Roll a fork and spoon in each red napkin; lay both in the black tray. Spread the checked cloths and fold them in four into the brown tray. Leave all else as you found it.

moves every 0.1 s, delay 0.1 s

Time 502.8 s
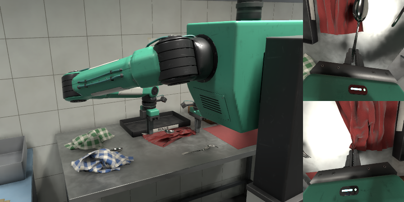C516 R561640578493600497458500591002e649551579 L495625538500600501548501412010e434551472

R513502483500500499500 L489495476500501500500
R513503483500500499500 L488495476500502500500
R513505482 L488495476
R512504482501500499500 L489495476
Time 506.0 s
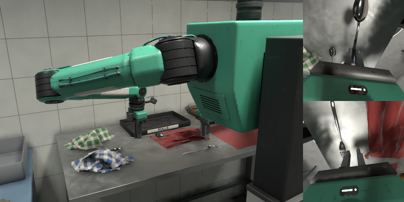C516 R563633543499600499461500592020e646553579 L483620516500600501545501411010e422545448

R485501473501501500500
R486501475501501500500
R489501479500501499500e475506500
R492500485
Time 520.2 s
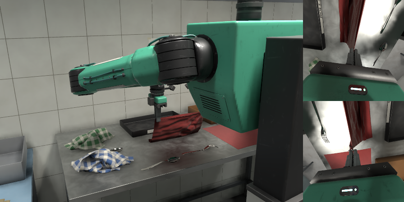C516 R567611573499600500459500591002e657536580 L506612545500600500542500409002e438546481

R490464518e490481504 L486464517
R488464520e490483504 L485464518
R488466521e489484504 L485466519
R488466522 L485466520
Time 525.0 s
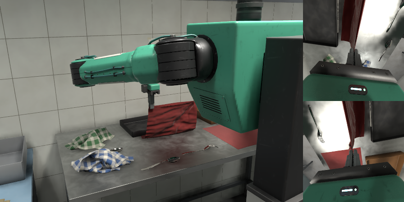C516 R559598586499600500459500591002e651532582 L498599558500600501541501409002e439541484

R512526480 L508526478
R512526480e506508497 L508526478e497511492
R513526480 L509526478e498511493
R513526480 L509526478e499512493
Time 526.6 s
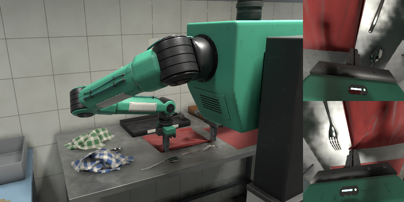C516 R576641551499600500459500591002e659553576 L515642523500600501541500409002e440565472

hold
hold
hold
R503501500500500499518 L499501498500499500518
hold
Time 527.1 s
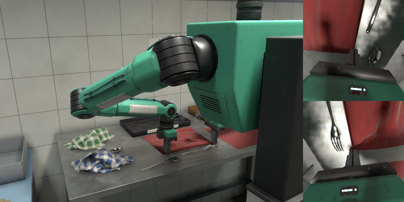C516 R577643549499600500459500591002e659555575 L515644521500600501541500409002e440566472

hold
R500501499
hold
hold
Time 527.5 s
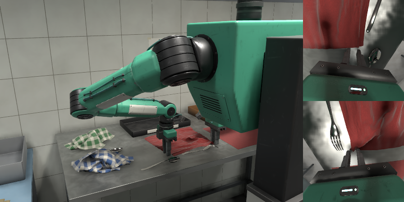C516 R577643549500600500459500591020e659554575 L515644521500600501542500409020e440566471

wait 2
R500494499e500495502 L500495499
R500487499e501491503 L499489497
R497482497e499491503 L498484494
R493482493e494494504 L497483491
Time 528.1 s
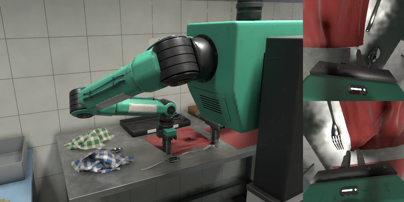C516 R577641549500600500459500591020e659553576 L515641521500600501542500409020e439565471

R486488488500501500500 L494487486
R481495483 L492493481
R477499479500501500500 L490498477
R476501478501502500500 L489501474
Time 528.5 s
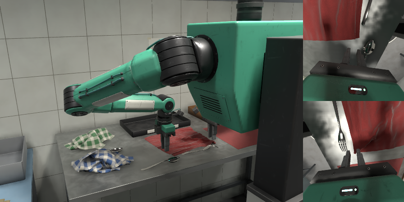C516 R573635546500600500459500591020e653553578 L513636516500600501542501409020e435561467

R476501479501502500500 L489502474
R476502479500502500500 L489502474
R476502479 L489501474
R477502480500501500500e468508499 L489501475e490493478
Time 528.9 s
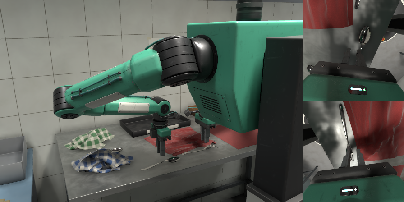C516 R561635536500600500462500593020e639559579 L507636505500600501542501409020e430560457

R481501484500502501500 L491502480
R487501488 L494502486
R494501494 L498501492
hold
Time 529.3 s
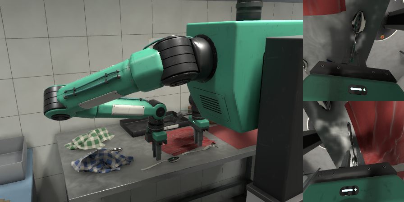C516 R552636529500600500464500593020e628562578 L503636496500600501542501409020e427558448

hold
hold
hold
R501503499500500500496 L500503499500500500497
R501506499 L500507499
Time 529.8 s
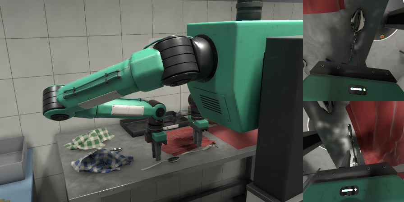C516 R552636529500600500464500593020e628562578 L503636495500600501542500409020e426558448

R500510498 L500510499500499500500
R500513498500501500500 L500512499
R500514499 L500514500500498500500
R500513499501501500500 L500513500
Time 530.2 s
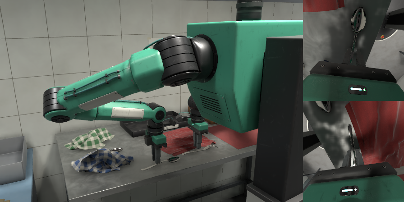C516 R552639528500600499464500593016e628564577 L503639495500600500542500409017e427560447

R501510499 L500510499
R501508499 L500508499500499500500
hold
hold
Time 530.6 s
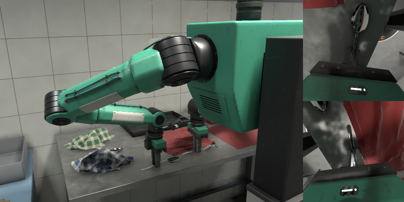C516 R552644528500600500465500594016e627567576 L502644495500600500544500410017e428562447

hold
hold
R501501500500500500496 L501501499501500501496
hold
L501501499500500500500
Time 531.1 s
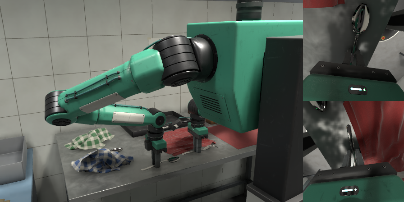C516 R552644529500600500465500594012e627567576 L502645495500600501545501410013e428562447

R500501499500500500497 L500500499500500500497
L500500500500500500500
R500500499500500500497 L500501500500500500497
hold
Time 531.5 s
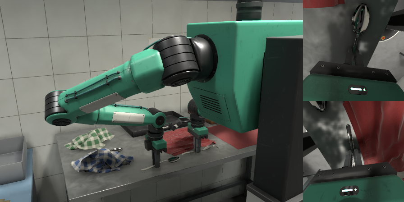C516 R552644528500600500465500594008e627567576 L502645495500600501545501410009e428562447

hold
L501501499
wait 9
R501496500 L501497500
R500490501 L500491500
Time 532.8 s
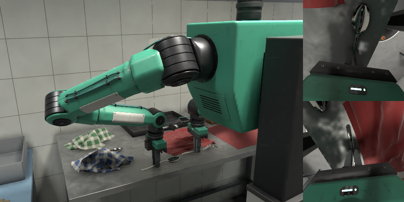C516 R551644528500600500465500594007e627567576 L502645495500600501545501410008e428562447

R497487504 L498485501
R493487507500498500500 L496482503
R489491511500497500500 L492484504
R485496515500496500500 L488487505500499500500
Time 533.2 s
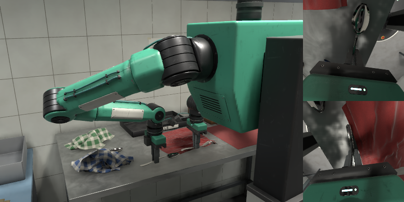C516 R550639530500600500464500593007e627564577 L501639496500600501545501410008e427559447

R484499517500495500500e490490504 L484489506
R483500517500495500500 L482491507500499500500
R483500518500495500500 L481491507500498500500e494484494
R484500517500495500500 L482491507e495486494
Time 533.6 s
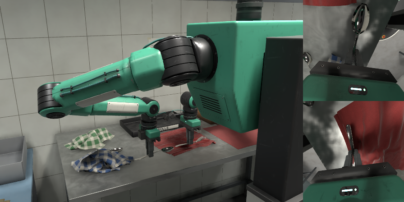C516 R543638538500600500458500591007e623560579 L495633499500600501546501411008e424554443

R487500514500496501500 L486493506500499500500
R491500509500497501500 L491496503
R496500504 L496497501
R499500501 L499499500
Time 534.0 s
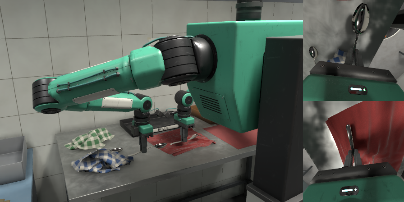C516 R537637544500600500453500588007e620559579 L488630502500600500547500412008e422550441

hold
hold
R502502499
R502505500
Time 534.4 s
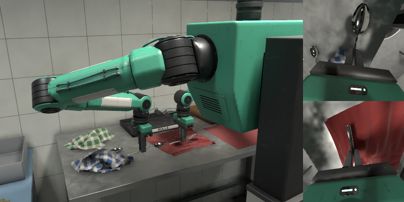C516 R537637545500600500452500588007e619559579 L488630502500600501547500412008e422550441

R502508500
R503509500
R503509501501499500500
R502509501
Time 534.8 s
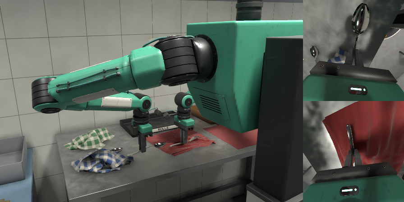C516 R538641545500600500452500588007e620560579 L488630502500600501547500412008e422550441

R502508500
R502506500
hold
hold
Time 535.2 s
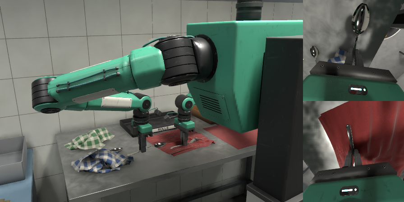C516 R538643546500600500452500587007e620561578 L488630502500600501547500412008e422550441

hold
R501500499500500500511
hold
hold
hold
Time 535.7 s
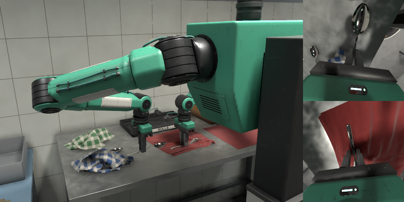C516 R538643545500600500452500587018e620561578 L488630502500600501547500412008e422550441

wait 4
R501493499500500500506
R502484500 L501501501
R507479501 L506501506
R513479502 L511501512500499500500
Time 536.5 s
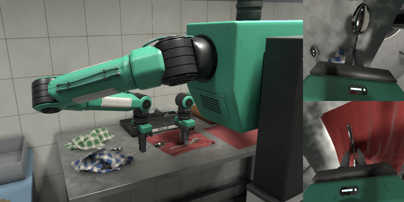C516 R539640545500600500452500587024e621560579 L488630502500600501547500412008e422550441

R524485504499500501500 L518502519
R533493506e535488504 L523503525500499500500
R538498507499499501500 L526503527
R538499506499499501500 L526503526500499500500
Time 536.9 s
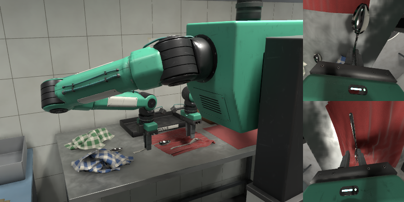C516 R548633547499600499452500587024e631555581 L495631510500600500548500412008e426553452

R539499505499500501500 L526504524
R539499506499500501500 L527504523e518507534
R538500506499500501500 L529504523
R537500506499500501500 L530504522
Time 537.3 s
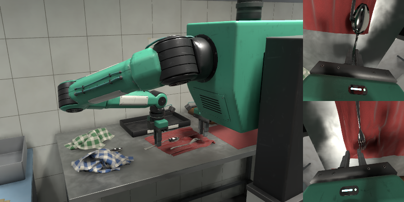C516 R565632550497600498451500587024e650551579 L506632521500600500549500413008e433558467

R530499505 L529505522
R521499503500500501500 L529505522
R511500501 L528504522
L528504522501499500500
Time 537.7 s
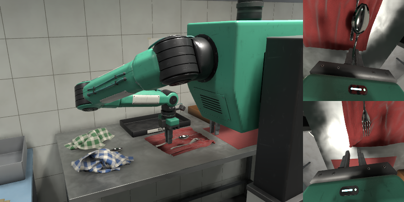C516 R578632552495600497451500587024e665548575 L519634531500600500549500413008e444562480

L529504522
L528504521e525502525
L523503517e521501520
L516503512
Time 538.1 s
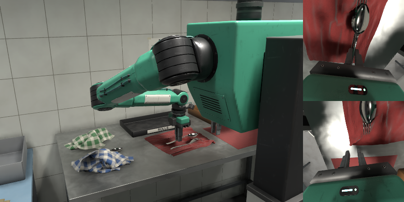C516 R579632552495600497451500587024e666548574 L531635540500600500550500413008e455564491

L508502506
hold
L500500499
hold
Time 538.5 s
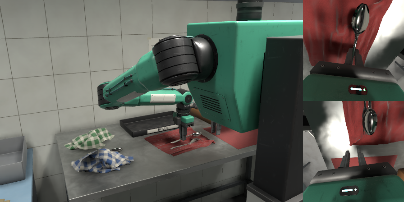C516 R579632552495600497451500587024e666548574 L536636544500600500550500413008e459565495

hold
hold
L499500499
R499501499
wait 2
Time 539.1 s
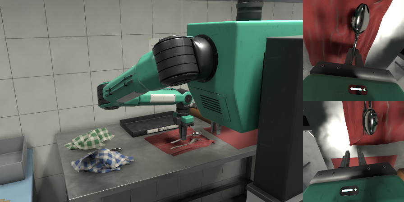C516 R579632552495600497451500587024e666548574 L536636544500600501550501413008e459565494

hold
L500502498
L500504498
L500507499
L501508499
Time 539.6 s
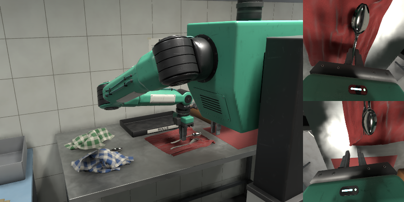C516 R578632552495600497451500587024e666548574 L536637544500600501550501413008e459565494

L501509498
L500509498
L500507498
L500505499
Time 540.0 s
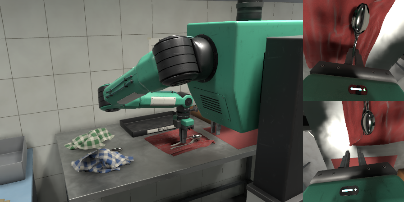C516 R578632552495600497451500587024e666548574 L536640544500600501550501413008e460567494

L500503499
L500502499
hold
hold
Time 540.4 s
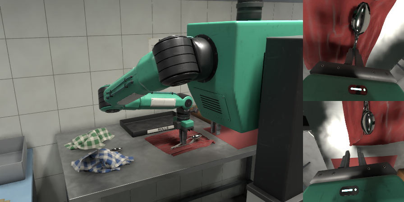C516 R578632552495600497451500587024e666548574 L536642544500600501550501413008e460568494

L500501499500500500510
hold
hold
hold
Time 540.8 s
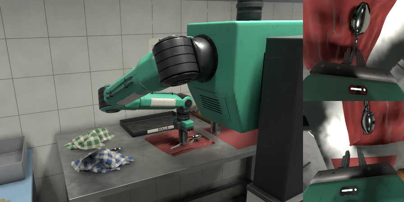C516 R578632552495600497451500587024e666548574 L536642544500600501550501413018e460568493

hold
hold
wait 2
L500494499500500500506
L499487498
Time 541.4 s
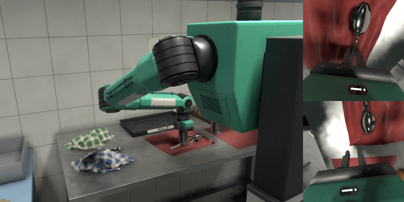C516 R578632552495600497451500587024e666548574 L536642544500600501550501413018e460568494

L496484493
L494486488
L491492481
L488498476
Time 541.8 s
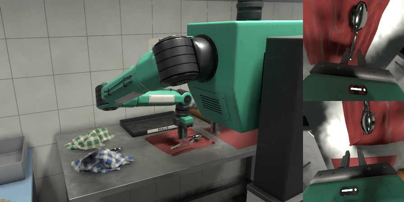C516 R578632552495600497451500587024e666548574 L535636542500600501550501413024e457565492

L487501473
L487502472500501500500e483497483
L486503472
L487503473
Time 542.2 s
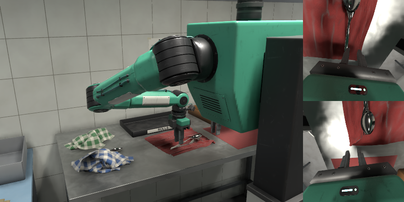C516 R578632552495600497451500587024e666548574 L529635531500600501550501413024e450565485

L489503477
L492502483
L497502491
L499501497
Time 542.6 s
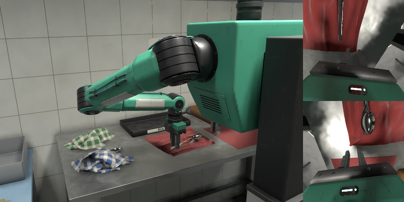C516 R578632552495600497451500587024e666548574 L524636522500600501549501413024e444564478

hold
hold
R500502498 L501502499
R499505498 L500504499
R498509497501500499500 L500507499
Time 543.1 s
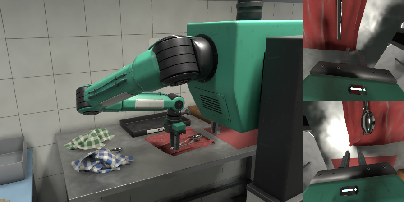C516 R578632552495600497451500587024e666548574 L524636521500600501549501413024e443565478

R497511497501500498500 L499508499
R497512497 L499509498
R497512497501500499500e491504503 L499509498
R498512497501500499500 L500509498
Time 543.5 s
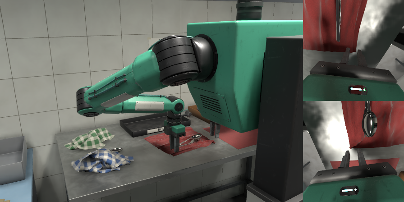C516 R577636552497600498451500587024e663550575 L524639521500600501549501413024e444566477

R497512497501500499500 L500508499
R497512497501500499500 L500509499
R497511497501500499500 L500509498
R498510497 L500507498
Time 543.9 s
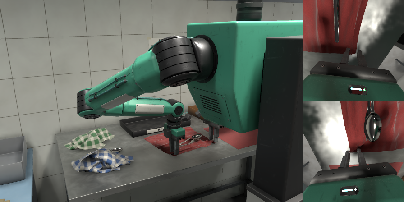C516 R576641551499600499451500587024e659553576 L524643521500600501549500413024e444568476

R499507498500500499500 L499505499
R499504499
R500502499
hold
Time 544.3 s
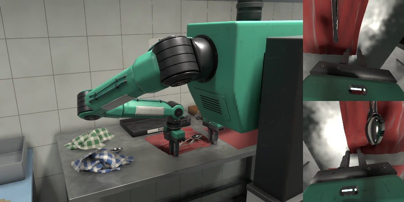C516 R575644550500600500451500587024e657555576 L523645520500600501549501413024e444569476

hold
R501502499500500500497 L500501499500500500497
R501502499500500500496
L501501499500500500497
R501502499500500500497
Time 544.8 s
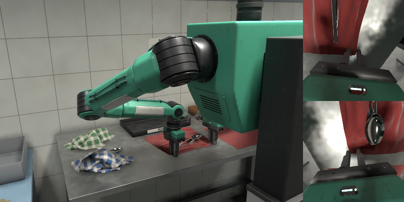C516 R575644550500600500451500587020e657555576 L523645520500600501549501413021e444569476

L500501499500500500497
R501502499500500500497 L500501499
L500501499500500500497
R501502499500500499497
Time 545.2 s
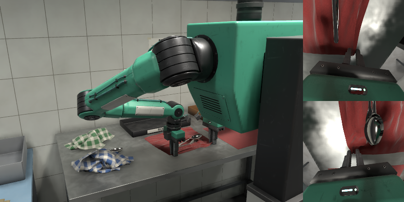C516 R575644550499600500451500587015e657555576 L523645520500600501549501413015e444569476

L500501499500500500497
R501502499500500500497
L501501499500500500497
R501502499500500500497
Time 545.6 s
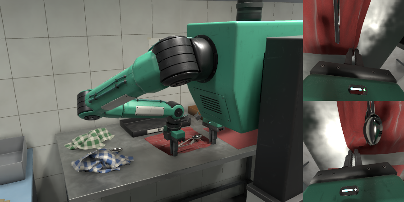C516 R575644550500600500451500587008e657555576 L523645520500600501549501413009e444569476

L500501500500500500497
hold
hold
L500501499500500500508
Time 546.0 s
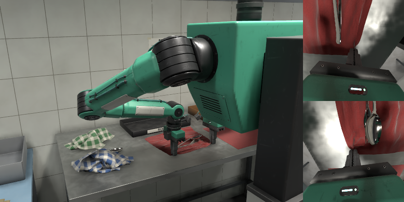C516 R575644550500600500451500587003e657555576 L523645520500600501549501413002e444569476

hold
L500501499500500500508
hold
hold
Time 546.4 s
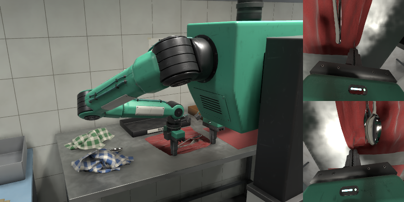C516 R575644550500600500451500587003e657555576 L523645520500600500549500413003e444569476

hold
hold
hold
hold
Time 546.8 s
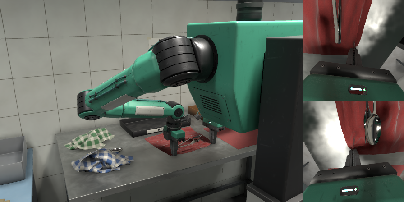C516 R575644550500600500451500587003e657555576 L523645520500600500549500413003e444569476

R500502499500500499497 L501501499500500500506
hold
hold
R501502499500500500506
